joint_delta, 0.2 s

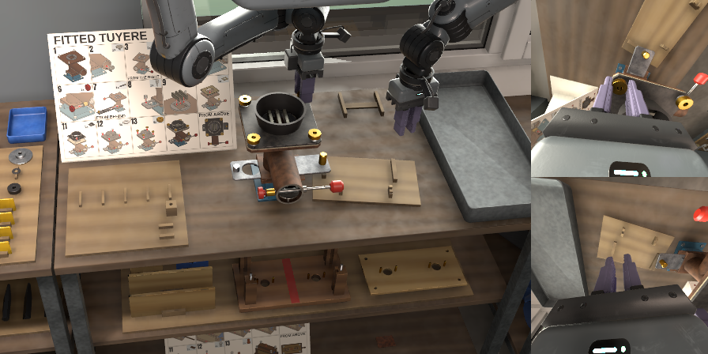R joints 17 68 -94 125 -24 -54 97, 99 -272 998, 0 0 -100, -24 97 0, 18. L joints 2 -3 -47 87 -67 -91 -151, 234 -74 1005, 0 0 -100, -100 -9 0, 27. Torso joints 736. Base. Camera -1114 289 2075, 71 -15 -69, -17 -98 4

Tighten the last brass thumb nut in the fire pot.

R500499500500500500500500 L513503491494466510398515 B500500500
